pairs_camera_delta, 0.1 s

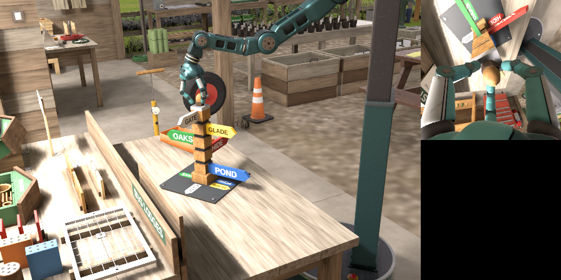R -46 -169 1788, 26 92 30, 97 -23 -12, 46, tips 0 -31 152, 27 16 152, -27 16 153. Base. Camera 892, -5 -93 -38

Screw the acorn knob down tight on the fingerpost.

position x=+0 y=+0 z=+0 rotation rx=+0.0 ry=+0.1 rz=+0.0 grip=-1 thumb thumb_x=+0 thumb_y=+1 thumb_z=+0 index index_x=-1 index_y=+0 index_z=+0 middle middle_x=+1 middle_y=+0 middle_z=+0
